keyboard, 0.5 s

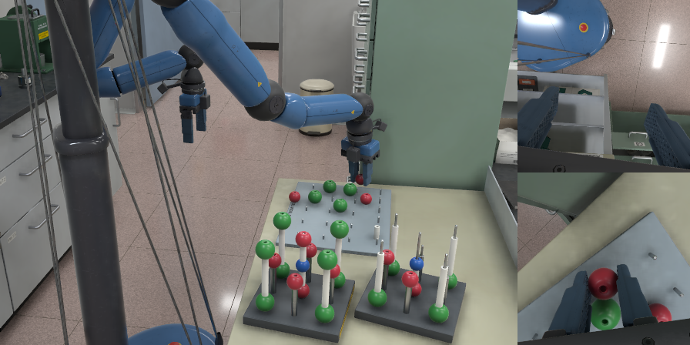R 287 713 1563, 10 99 12, 77 0 -63, 30. L -186 613 1667, 0 100 0, 27 0 96, 94. Base. Camera 761, 0 41 91, 100 0 0

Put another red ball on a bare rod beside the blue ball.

R> d9 r44 s84 e2 x6
